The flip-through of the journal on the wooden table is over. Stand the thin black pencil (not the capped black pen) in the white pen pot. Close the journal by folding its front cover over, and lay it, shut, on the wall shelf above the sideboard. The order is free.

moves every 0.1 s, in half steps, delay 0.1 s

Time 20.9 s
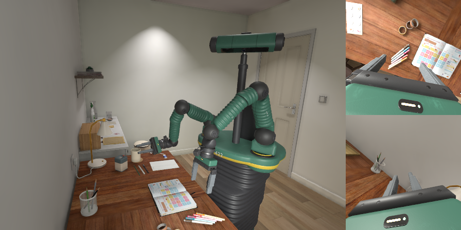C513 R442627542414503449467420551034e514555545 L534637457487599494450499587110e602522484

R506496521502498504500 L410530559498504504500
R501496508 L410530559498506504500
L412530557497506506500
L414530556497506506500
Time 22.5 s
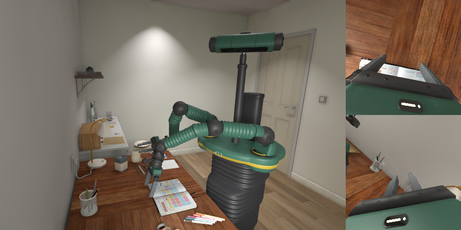C513 R444627546415501448469418549034e511557546 L466671497474596490465500594110e556574499

L502496498
hold
hold
hold
R502498498 L504494498
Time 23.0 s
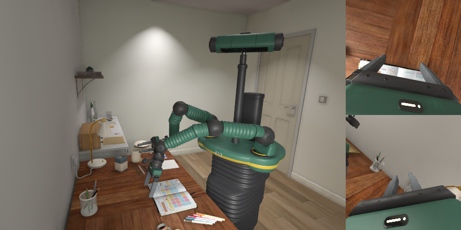C513 R444627546415501448469418549034e511557546 L465671497472596490466500594110e556574498

R504498496 L504492498
L504494498
hold
hold
L504520500500498500500
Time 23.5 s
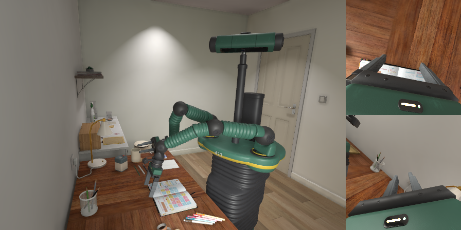C513 R444627546415501448469418549034e512558545 L466671497472596490466500594110e557574498

R502496500 L504542502e494540499
L504552502e492550497
L506548501e496540500
L518530506e500508498
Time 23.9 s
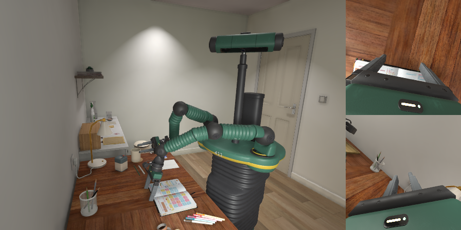C513 R444627546415501448469418549034e512557545 L466678497473596490465500594110e556580498

L533510513e503476494
L553498517498500500500e509450491
L568496523500498498500e512438497
L579498530502500496500e512440503
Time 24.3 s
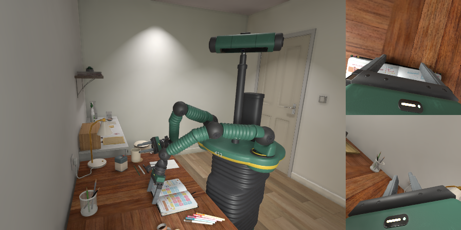C513 R444627546415501448469418549034e512558546 L470683498472595490465500594110e556575497

L583500530503500494500
L582500528
L580500528500498496500e513458511
L576500528500500496500e514466503
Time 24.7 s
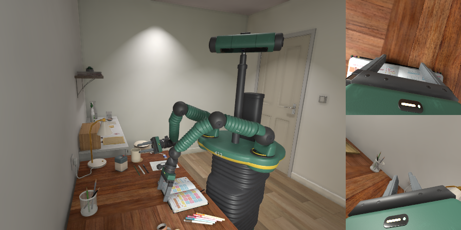C513 R444627546415500448470418549034e512558545 L487683505474596490465500594110e560562499

L572500527e512472499
L568498527e512476499
L566500527e510480497
L556500524500502498500e508484499
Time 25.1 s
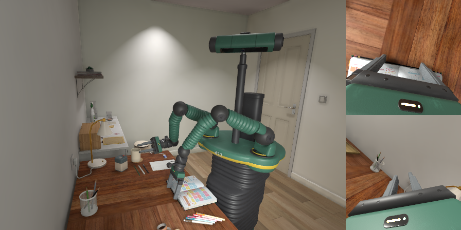C513 R444627546415501448469418549034e512558545 L501683510475596490465500594110e563554500

L546494519e508486499
L526474503500500498500e515478493
L508450485500498500500e522470478
L508432459500498500500
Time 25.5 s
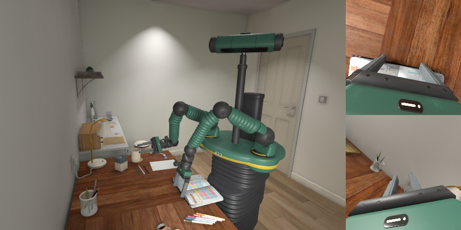C513 R444627546415501448469418549034e512558545 L510681513476597491465501594110e566549501

L521426434
L528424424
L529428427
L524442440
